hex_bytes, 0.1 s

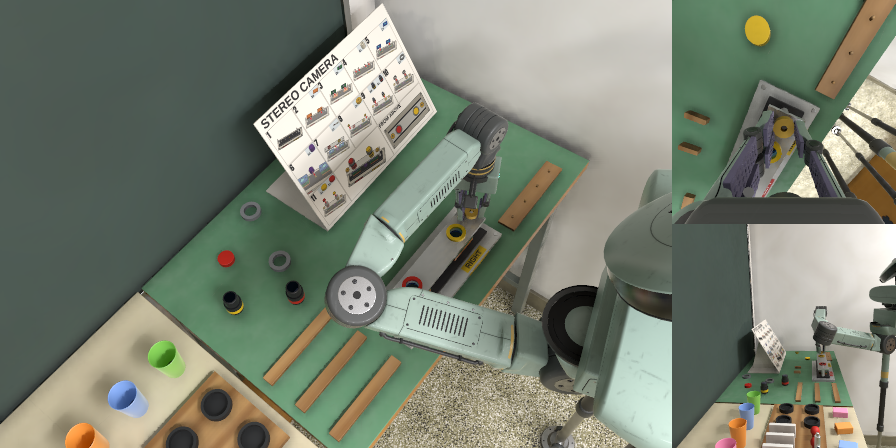R 152 1092 716, 0 100 0, 97 0 -26, 25. Base. Camera 2007, -10 84 54, 99 11 0

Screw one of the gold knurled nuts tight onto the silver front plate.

800800800800800800B4C800800800
